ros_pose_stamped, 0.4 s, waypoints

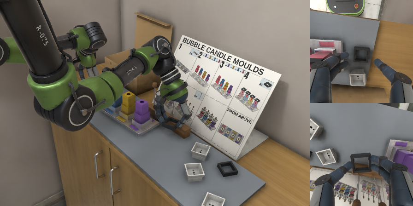R 522 -248 96, 0 0 -100, -12 99 0, 40, tips 0 -29 145, 12 29 146, -12 29 146. L 533 187 64, 0 0 -100, 12 99 0, 59, tips 0 39 146, 12 -37 146, -12 -37 147. Base. Camera -137 -716 678, 65 54 -54, 65 -76 3
right_pose: {position: {x: 0.5222, y: -0.2477, z: 0.0960}, orientation: {x: 0.062, y: -0.998, z: -0.001, w: 0.001}}
right_gripper: {position: 0.0402}
right_thumb: {thumb_x: 0.0000, thumb_y: -0.0286, thumb_z: 0.1447}
right_index: {index_x: 0.0115, index_y: 0.0288, index_z: 0.1463}
right_middle: {middle_x: -0.0115, middle_y: 0.0287, middle_z: 0.1463}
left_pose: {position: {x: 0.5328, y: 0.1870, z: 0.0643}, orientation: {x: -0.059, y: -0.998, z: 0.000, w: 0.002}}
left_gripper: {position: 0.0587}
left_thumb: {thumb_x: 0.0000, thumb_y: 0.0388, thumb_z: 0.1458}
left_index: {index_x: 0.0115, index_y: -0.0370, index_z: 0.1464}
left_middle: {middle_x: -0.0115, middle_y: -0.0371, middle_z: 0.1465}
base: {forward: 0.0000, left: 0.0000, turn_left: 0.000}

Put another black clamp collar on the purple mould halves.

right_pose: {position: {x: 0.5206, y: -0.1617, z: 0.1651}, orientation: {x: 0.497, y: -0.868, z: -0.001, w: 0.003}}
right_gripper: {position: 0.0253}
right_thumb: {thumb_x: 0.0000, thumb_y: -0.0176, thumb_z: 0.1427}
right_index: {index_x: 0.0115, index_y: 0.0193, index_z: 0.1443}
right_middle: {middle_x: -0.0115, middle_y: 0.0186, middle_z: 0.1442}
left_pose: {position: {x: 0.5335, y: 0.1875, z: 0.0645}, orientation: {x: -0.059, y: -0.998, z: 0.001, w: 0.000}}
left_gripper: {position: 0.0588}
left_thumb: {thumb_x: 0.0000, thumb_y: 0.0391, thumb_z: 0.1458}
left_index: {index_x: 0.0115, index_y: -0.0373, index_z: 0.1464}
left_middle: {middle_x: -0.0115, middle_y: -0.0368, middle_z: 0.1465}
